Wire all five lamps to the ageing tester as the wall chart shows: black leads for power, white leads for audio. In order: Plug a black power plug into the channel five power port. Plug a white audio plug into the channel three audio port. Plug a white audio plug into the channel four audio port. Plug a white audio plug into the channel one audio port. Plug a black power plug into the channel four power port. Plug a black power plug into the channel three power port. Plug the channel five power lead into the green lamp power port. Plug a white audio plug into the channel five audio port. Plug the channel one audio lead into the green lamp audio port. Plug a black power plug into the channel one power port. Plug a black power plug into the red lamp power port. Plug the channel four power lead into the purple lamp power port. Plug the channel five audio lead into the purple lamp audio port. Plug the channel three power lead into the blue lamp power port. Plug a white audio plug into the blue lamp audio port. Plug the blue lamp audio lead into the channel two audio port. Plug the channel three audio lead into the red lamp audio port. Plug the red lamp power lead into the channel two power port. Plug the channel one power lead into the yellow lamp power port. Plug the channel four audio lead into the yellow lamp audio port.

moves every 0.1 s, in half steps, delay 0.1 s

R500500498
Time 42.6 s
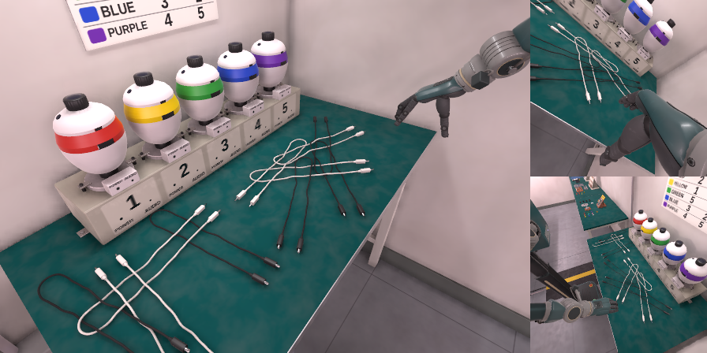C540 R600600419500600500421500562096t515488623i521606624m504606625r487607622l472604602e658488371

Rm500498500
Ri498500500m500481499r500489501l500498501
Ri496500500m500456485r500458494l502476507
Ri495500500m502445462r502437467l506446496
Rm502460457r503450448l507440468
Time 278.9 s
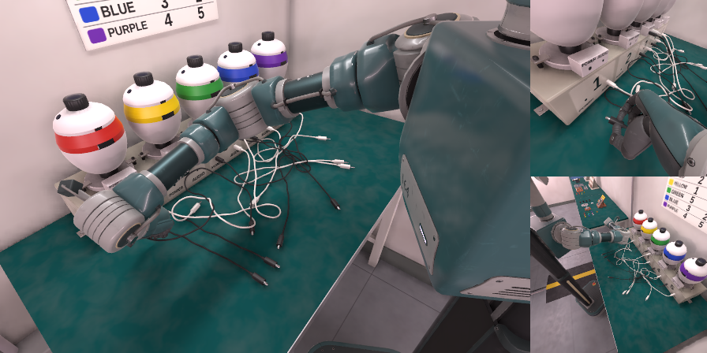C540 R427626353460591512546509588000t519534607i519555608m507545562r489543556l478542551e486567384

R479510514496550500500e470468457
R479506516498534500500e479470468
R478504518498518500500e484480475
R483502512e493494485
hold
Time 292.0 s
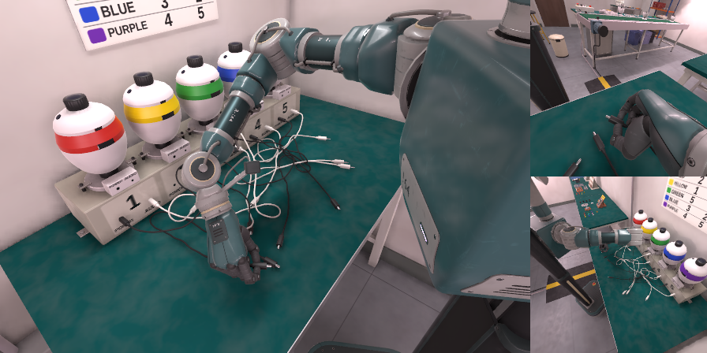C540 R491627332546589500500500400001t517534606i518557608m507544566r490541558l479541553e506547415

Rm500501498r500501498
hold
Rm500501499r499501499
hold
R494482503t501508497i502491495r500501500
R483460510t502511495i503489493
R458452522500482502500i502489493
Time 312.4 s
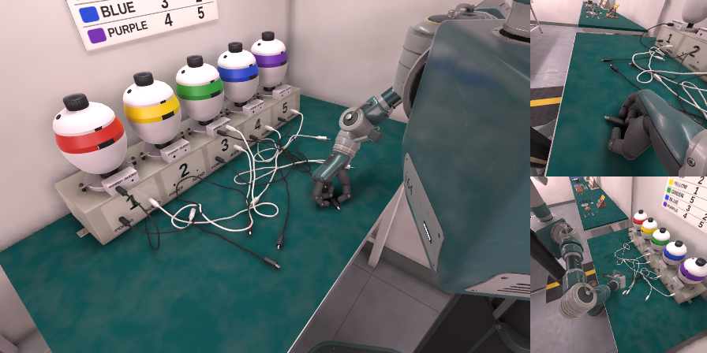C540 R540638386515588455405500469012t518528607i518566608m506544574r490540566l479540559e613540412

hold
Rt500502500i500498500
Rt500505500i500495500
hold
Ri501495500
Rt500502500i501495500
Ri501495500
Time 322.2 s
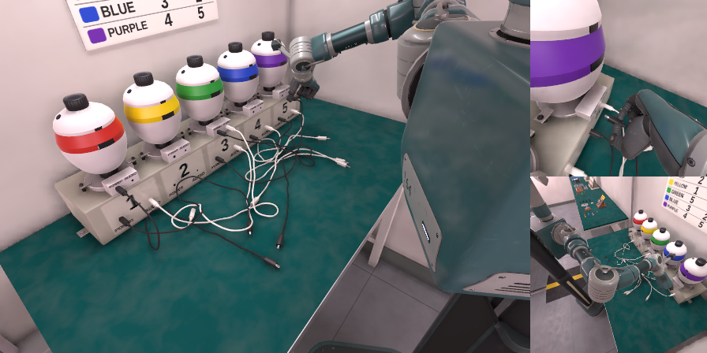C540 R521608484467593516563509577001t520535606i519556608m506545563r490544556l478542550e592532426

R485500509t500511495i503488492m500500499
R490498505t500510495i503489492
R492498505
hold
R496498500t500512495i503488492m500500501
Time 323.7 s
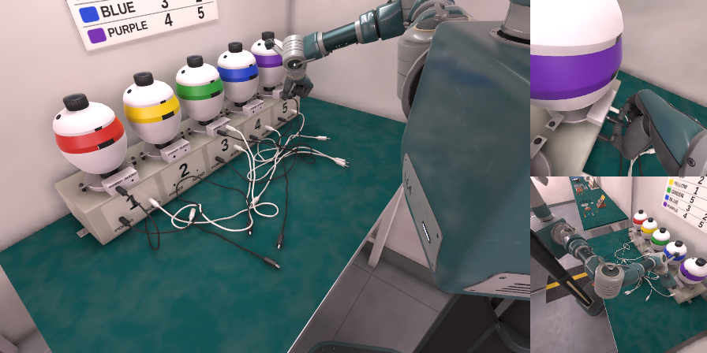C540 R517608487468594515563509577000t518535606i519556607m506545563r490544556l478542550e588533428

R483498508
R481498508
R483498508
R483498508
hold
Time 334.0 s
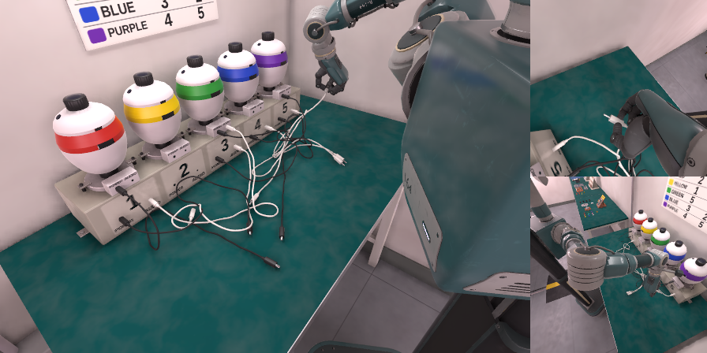C540 R545598473469591528593535490000t518536606i519555608m507545563r490543556l478541551e596509419

R471542535493424513500
R464532540493432511500
R459520538493444509500
R459512534495460507500
R464508527498476504500
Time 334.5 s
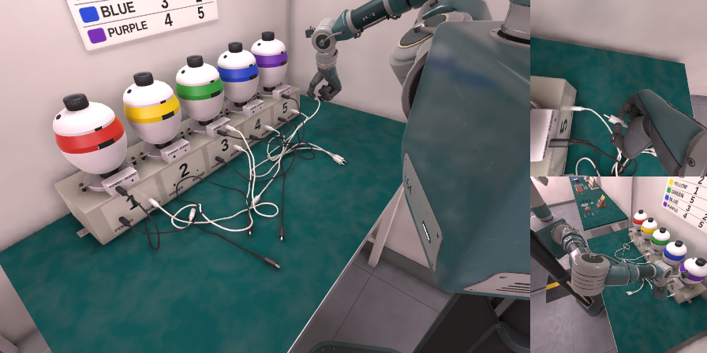C540 R537607480452588497579545541000t518536606i519555608m507545563r490543556l478541551e595515421

R474504519500488502500t501519488i504481486m500501499r500501499l500501500
Rt501515491i504485489m500501498r500501498l500501499
Rt500510494i502488492
Rt500510495i502489493
Rm500500501r500500501
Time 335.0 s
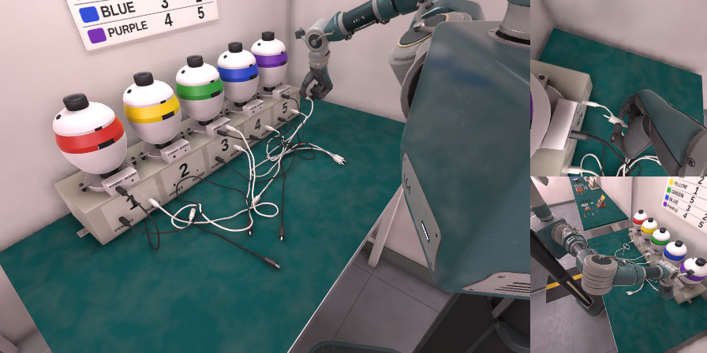C540 R531608485451587490573547550000t518536606i519555608m507546561r490543555l478542550e592518424

hold
hold
R500500500
Rt503511494l501499501
R500500500
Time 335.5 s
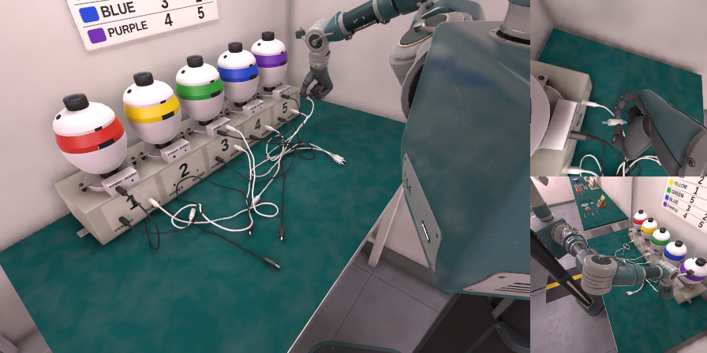C540 R532608485451587490573546550000t516535606i525554608m506546562r490543555l478542550e592518424

hold
hold
Rt504512494
R503498494t504511494
R522492480t504509495i496492494
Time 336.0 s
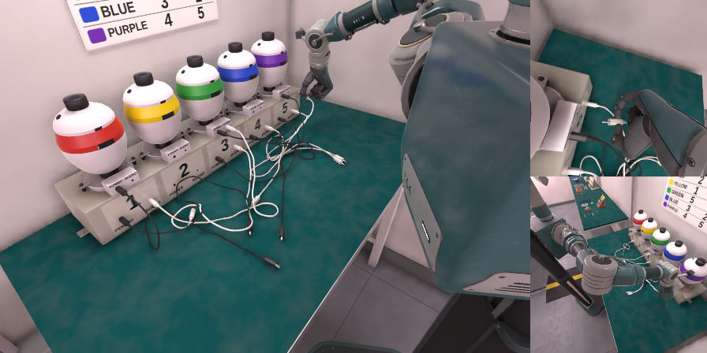C540 R532608485451587490573546550000t517535606i525554608m506546562r490543556l478542550e592519424

R545494464500502500500t504508496i496492495
R559522460500514500500t503507496i497493495e530486481
R555560467500530500500t502507497i500494497
R539586482500548500500i500495497
R522590494500558498500t500506497
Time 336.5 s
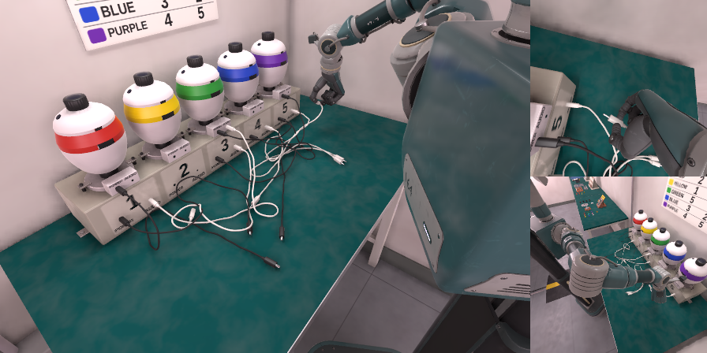C540 R542613479451587495578547543001t520535606i519555608m506546562r490543556l478542550e597515421

R510582499500556498500t500507496i500494496
R506572497500546498500t500508496i501492496
R504556498500528500500t500507497i501494497
R502542498500514500500t500505498i501495497
R502524498i501495497
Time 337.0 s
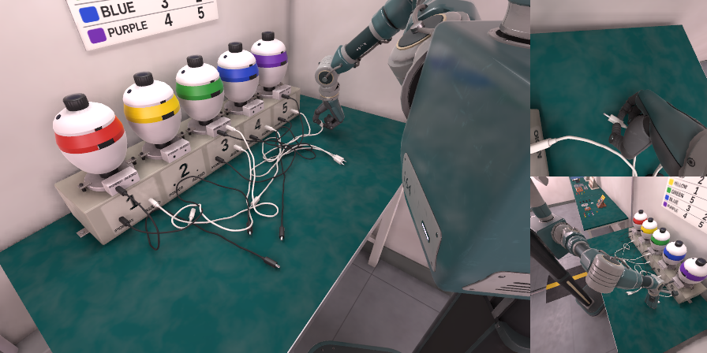C540 R545634479453587515588546508001t520535606i519556608m506546562r490543556l478542550e586523427

hold
R498504496t500507498
Rt500508497i501494497
Rt499509496i501493497
R498506496t500511494i502492495
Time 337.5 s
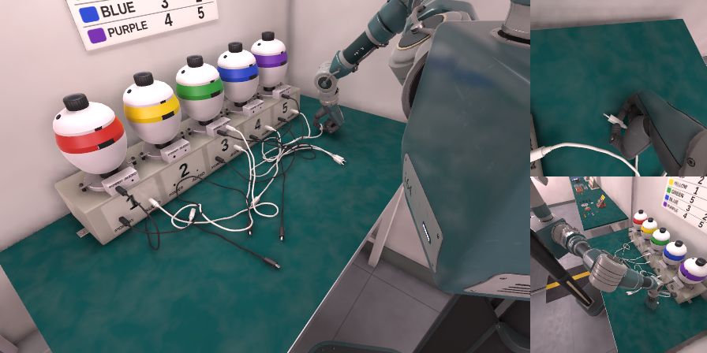C540 R545635479454587516589546506001t520534607i519555607m506546562r490543556l478542550e585523428

R498510496t500512494i502491495
R500500498500500500500i502490494
hold
R498500502t500512494
hold
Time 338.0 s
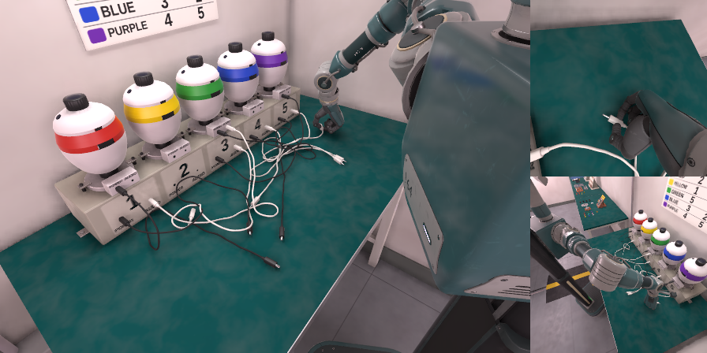C540 R546636479454588516589545506000t520535606i520555608m506546562r490543556l478542550e585523428

hold
R498500496500498502500
hold
hold
hold
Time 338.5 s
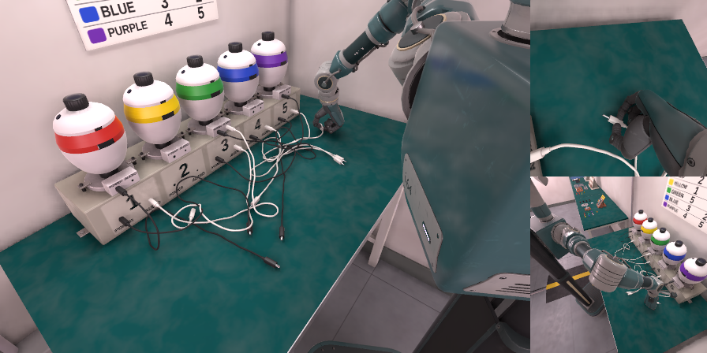C540 R545635479454587516589546506000t519535606i520555608m506546562r490543556l478542550e586523428

Rt500506497i500495497
Rt500499500i500499500
Ri500501500
Rt500499500i500502500
Rt500498500i500503500
R498500496t500497500i500504500
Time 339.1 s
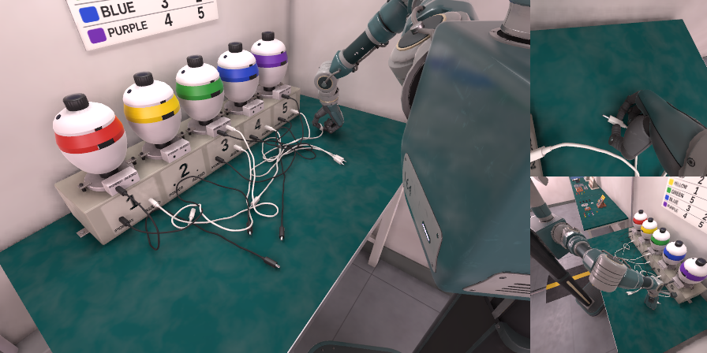C540 R545635479454587516589546507003t520533607i520556608m506546562r490543556l478542550e586523428

Rt499491500i499513500m500499505r500499502l500499501
Rt497486501i497521500m500498507r500498506l500498505
Rt497489500i496524500m500498507r500498504l500499504
Rt498496499i496521500m500500506r500497504l501499506
Ri495517501m500500505r500498504
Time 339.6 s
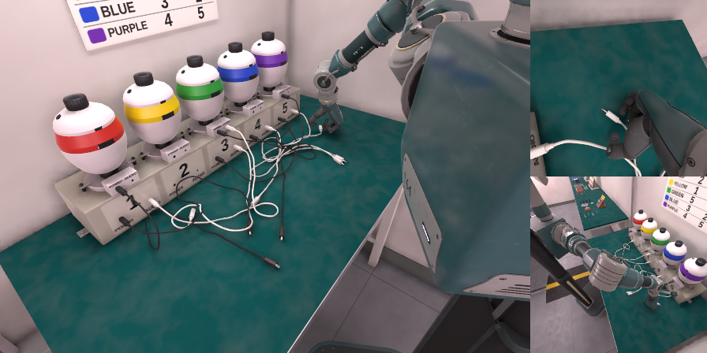C540 R544635479454587516589546507023t517519607i518571605m506543570r490541561l478540555e586523428

Ri496513502r500500505l501499504
R504496496t500505500i499498503
R506478495i500492503
R504472496i501490502
Rt500501500i500495500
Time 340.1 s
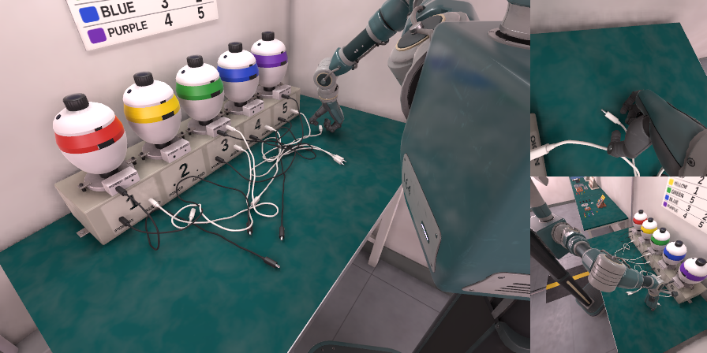C540 R545632479454588516589545507019t516523606i517571608m506544574r490540566l479539559e586522427

Ri500497500
Rt500502500i500499500
R500498498t501503500
Rt500501499i500498499
Rt501503499i501495498m500500498r500500498l500501498
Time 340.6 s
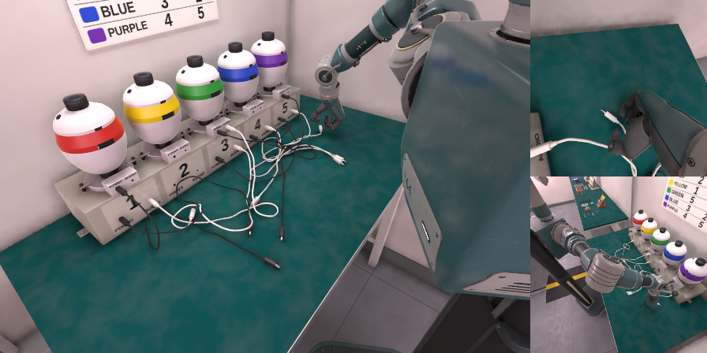C540 R545631479454587516589546507014t517526606i517567608m506544574r490540566l479539559e588521426

R498498496t501500500i500499500m500500501r500499500l500501500
Rt500503499i500498499m500500499r500500499l500500499
Rt500500501i500503501m500500501r500500501l500500501
R500498498
Rl500500501
hold
R505496493t500501500
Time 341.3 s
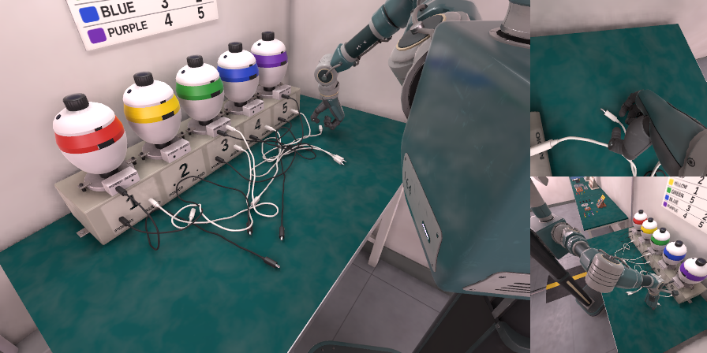C540 R545630479453587516588546507012t517528606i518566607m507543574r490540566l479539559e588521426

R522488480505502493500i500499500
R545480462511506487500
R567472442517514472500
R567472444523518462500e503474492
R521490484528520455500
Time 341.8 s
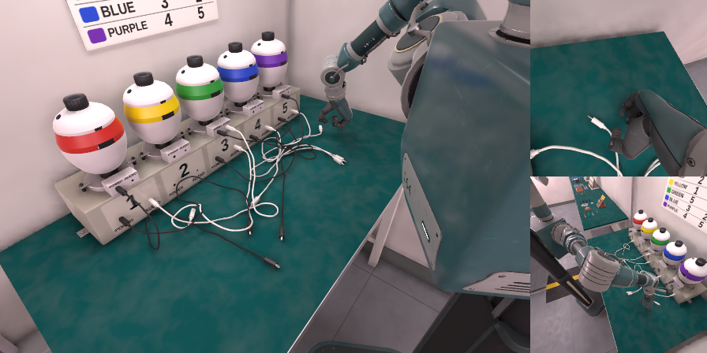C540 R553627473462590523593537505011t517529606i518566607m507543574r490540566l478539560e591515424

R467512531528520455500
R433530555522518460500
R433532553517514468500
R451530533512510481500
R473526517507504491500
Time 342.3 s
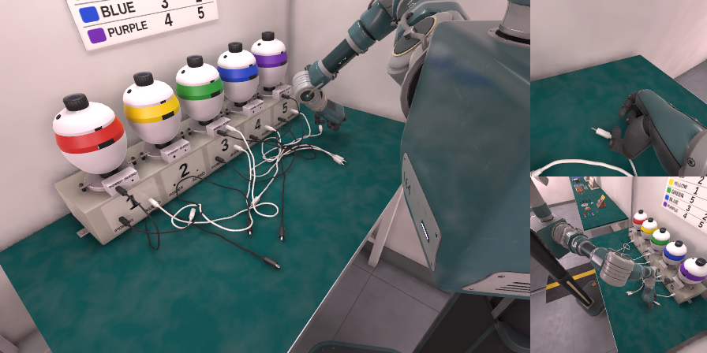C540 R549630479499590544600504495011t517529606i518566607m507543574r490540566l478539560e576529431

R490516505
hold
R500498500500500500500
hold
R500498498
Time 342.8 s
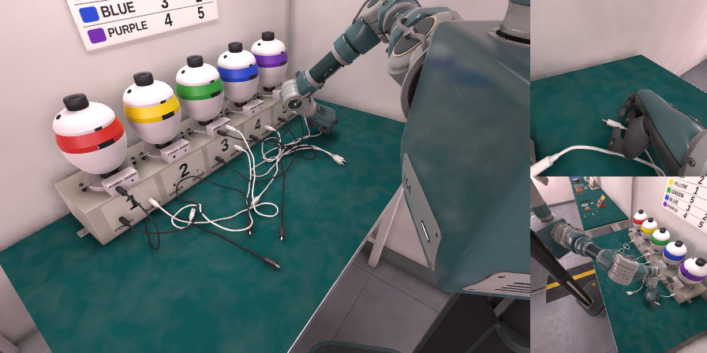C540 R546633481503588547600500493011t517529606i518566607m507543574r490540566l478539560e570535432

hold
R502504496
R502510496500502500500
R502518498
R502522498
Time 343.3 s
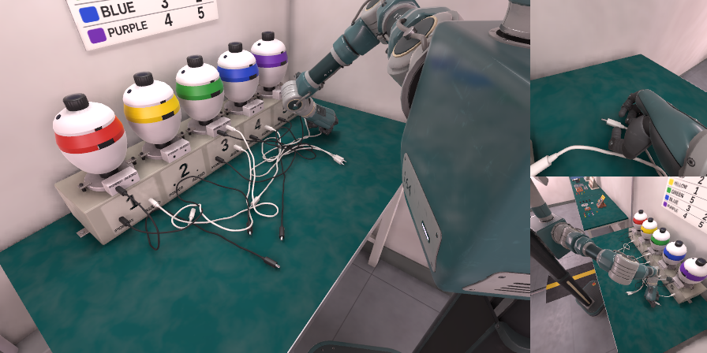C540 R546635481504588546600500492011t517529606i518566607m507543574r490540566l478539560e569536433

R502520498t500504500i500495500
R502512498
R500506498i500495500
R502504498t500502500i501495500
hold
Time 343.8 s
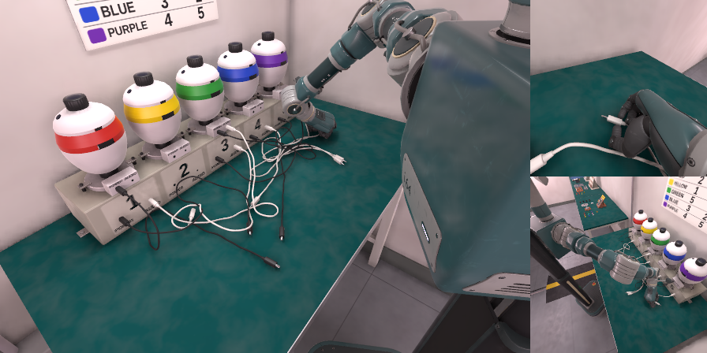C540 R546638481504588547600500492004t518532606i518560607m507543574r490540566l478539560e568538433

Rt499503500i500496500
Rt499503500i500496500
Rt499502500i500500501
R500494498t500503498i501496498m500500499r500500499l500500499
R500480498t500508496i501492496m500500497r500500497l501500497
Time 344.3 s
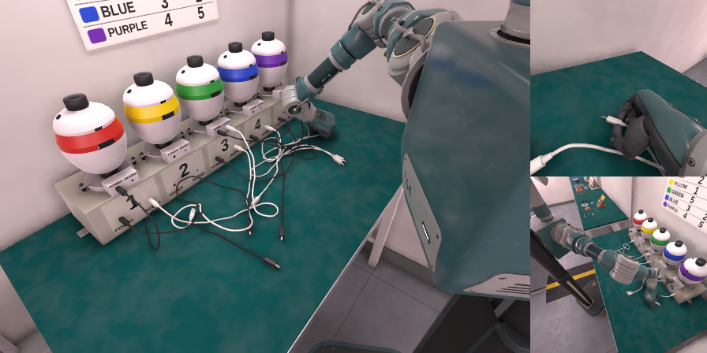C540 R546638481504588547600500492001t518534606i519557608m507543574r490540566l478539560e568538433

R500456498t501512494i502488493
R502436496t500508497i501492496m500500497r500500497l501501497
R502442496t500505499i500495498m500500497r500500497l501500498
R502468498m500500497r500500497l500500498
Rt500505498i501494497m500500497r500500497l500500498
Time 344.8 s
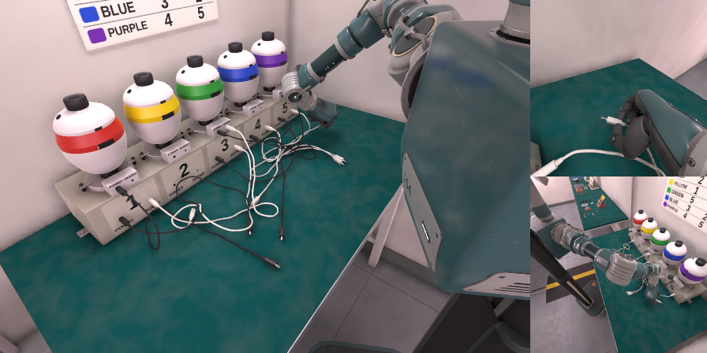C540 R546627481504588546600500492000t518535606i518556608m507544569r490540561l479540555e572532432

Rm500500497r500500497l500500498
Rm500500497l500501498
Rm500500497r500501498l500501498
hold
R498482496t501508496i502491495m500501499r499501499l500501499
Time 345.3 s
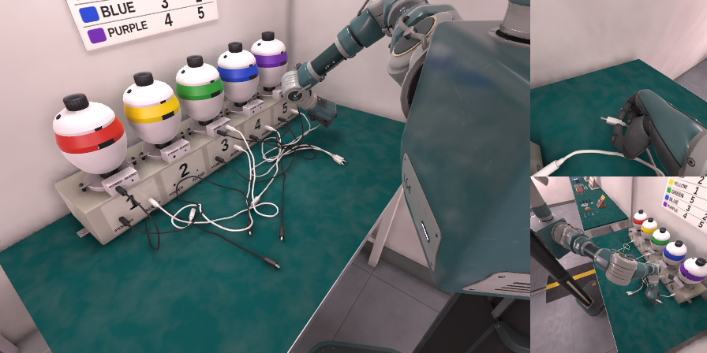C540 R546627481504588546600500492000t517535606i518556608m507544564r491540558l479541552e573531432

R496454496t501511494i502489493m500501499r499502499
R489430495501486508500
R485424493500466516500i502488493e560444478
R479430494496446524500r500501499
R476442498493436531500i501488493
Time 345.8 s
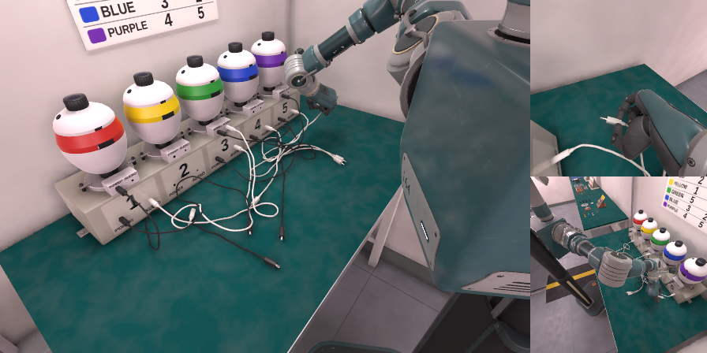C540 R543614481491588546600507507000t517535606i522556608m507545563r490542556l478542551e580524430

R471458509491434531500t502513493i497487492
R464476521487434529500t503516491i499485490
R461492532486440525500t504518490i503483488
R461504538486450521500t504520488i503481486
R465508535491466515500t504522486i504479484e497524508
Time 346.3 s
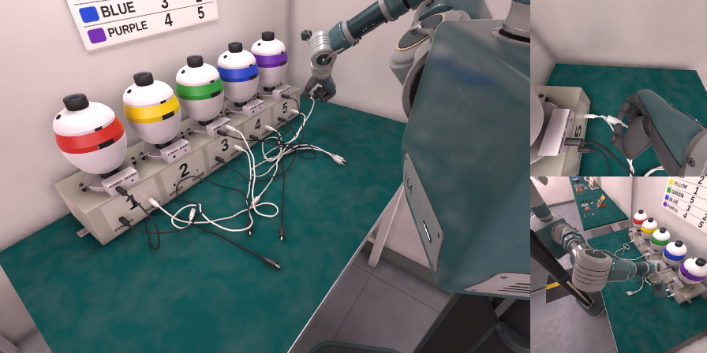C540 R533607484451585521578532554000t517536606i519556609m507545563r490543556l478542551e594512422

R467506529495480509500t504524484i506478482e487526513
R477504516
R489500507t503520488i504481486m500501499l500501499
Rt502516491i503484489m500501498r500501498l500501498
Rt502511494i503488493
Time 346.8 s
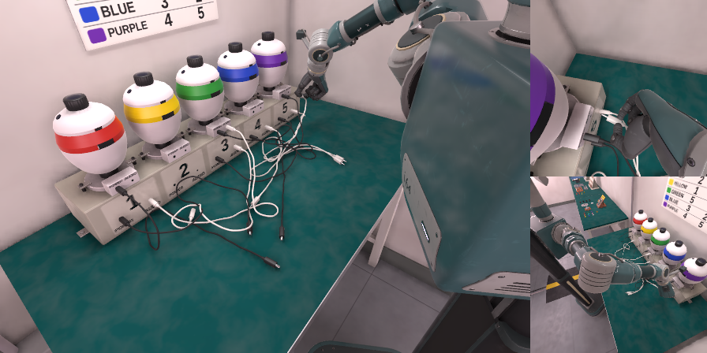C540 R527608489445583511569538562000t518536606i519556609m507545563r490543556l478542551e592516423

Rr500501500
Rm500500501r500500501l500500501
hold
hold
R502500498
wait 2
R500498498500498498500
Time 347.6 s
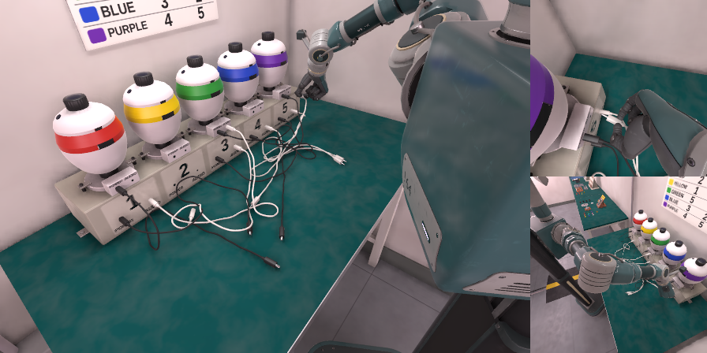C540 R527609489445583511569538562000t518535606i518556609m507546562r490544556l478543550e592516423

R498498500493488493500
R496496500487478487500
R496496500485476485500
R496496498487478485500
R498498498491486491500
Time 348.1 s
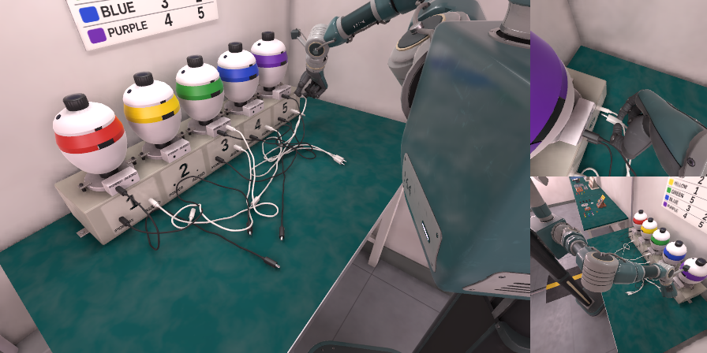C540 R527608489451587498564537567000t518535606i518556609m507546562r490544556l478543550e590517424

hold
hold
hold
hold
R492498505
R487498511500498500500
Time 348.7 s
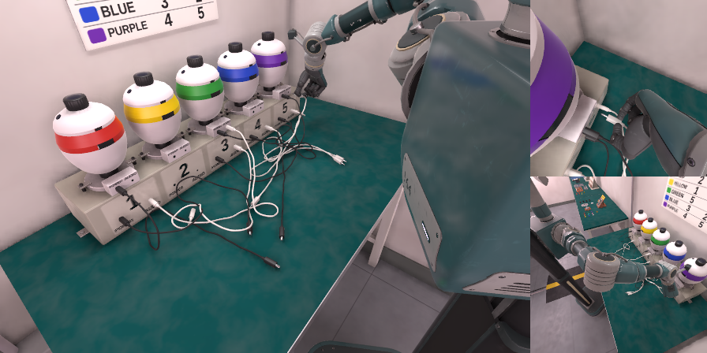C540 R527608489454588493562538569000t518535606i519556609m507546562r490544556l478543550e589517425

R483500512
R487500509
R488498505
R492496505
R494498503
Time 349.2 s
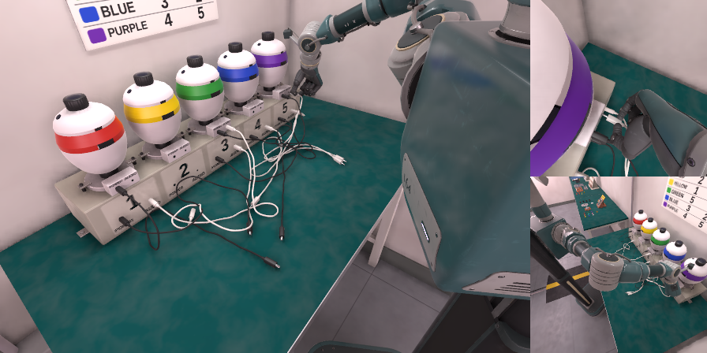C540 R523608492454588492561538570000t518535606i519555609m507546562r490544556l478543550e587520426

hold
Rt501514492i503486490l501499500
Rt502516491i504484489
Rt502519489i504482487
R494498501t503522486i505479484
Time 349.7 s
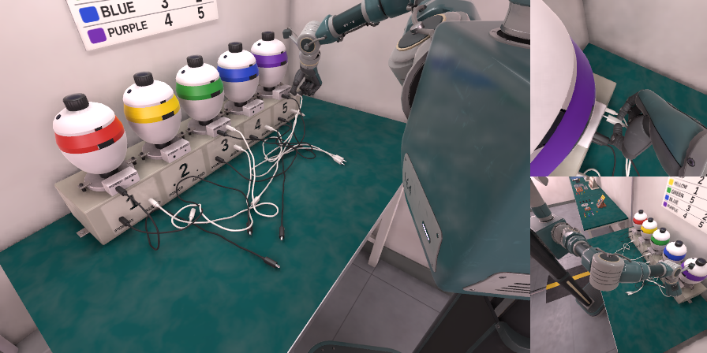C540 R523608493454589492561538570000t518536606i518556609m507546562r490543556l478542550e586520427

R486498505t503524484i505477482
R481498510
R481498508
R484498505i505477481
R484498505
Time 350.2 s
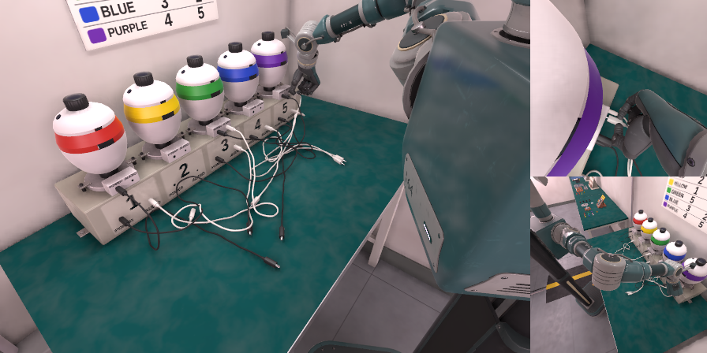C540 R522608494454589493562538569000t516536606i519556609m507546562r490543556l478542550e585522428

R482498506502498500500
hold
hold
R482496504
hold
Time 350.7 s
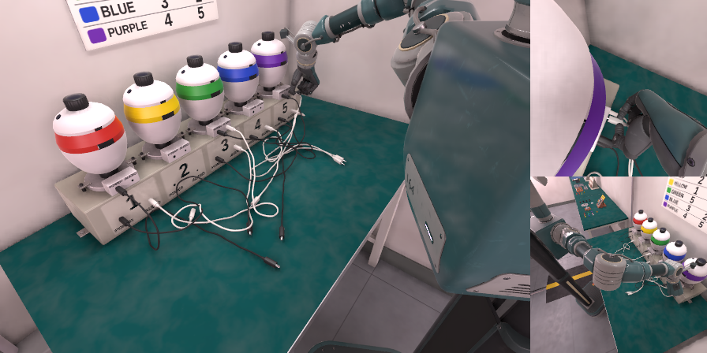C540 R522609494455589493562537569000t515537606i519556609m507546562r490543556l478542550e584522428

hold
hold
R494498497t504518489i504481487
R499500492t501506497i501493496
R499500492t500499500i500500501
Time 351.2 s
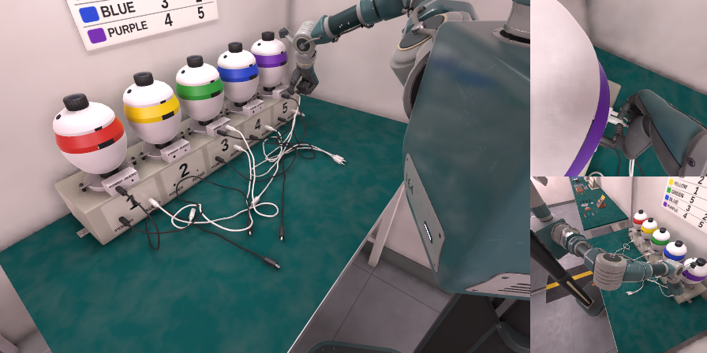C540 R521608495455589493562537570000t516537606i519556609m507546562r490543556l478542550e583522428

Ri500501500
Rt499498500i500501500
R499496494t499500500i500499499
R513476493t500497500i500502499
R531452489t501492501i499509498m500499504r500498504l500499503
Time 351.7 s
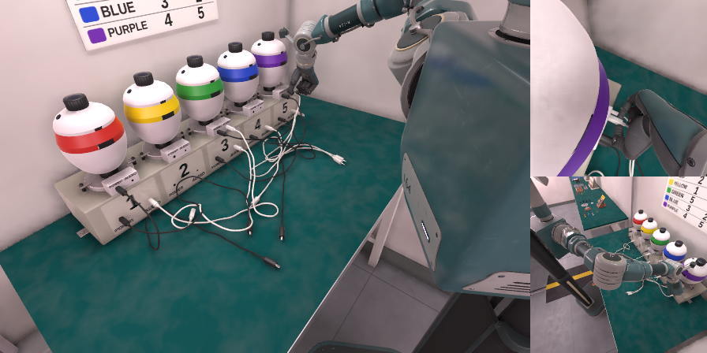C540 R521607494455589493561537570003t515534606i518559609m507546562r490543556l478542550e585521427

R557442471i499509498m500499506
R574448451t502497500i500505499m500500506r500498507l501498506
R573460447m500500506r500500504l500499503
R556472455i500498500m500499505r500500504e549472463
R530486473498500500500m499499504l500500502e528490479
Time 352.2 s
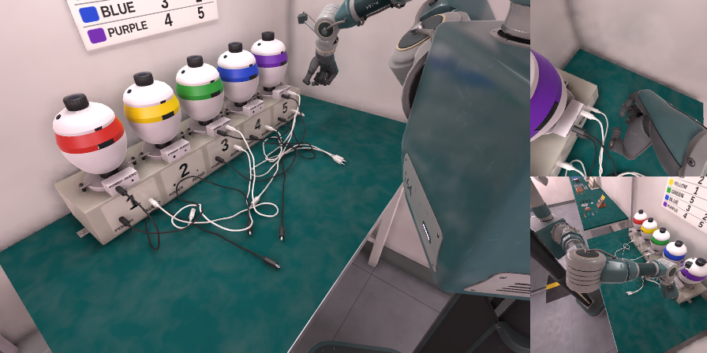C540 R536596486455589493561536570012t517528606i518567607m507545571r490541563l478540556e596510419

R511496489r500500502
hold
R498498498m500500501r500499501l501500502
Rr500499501
hold
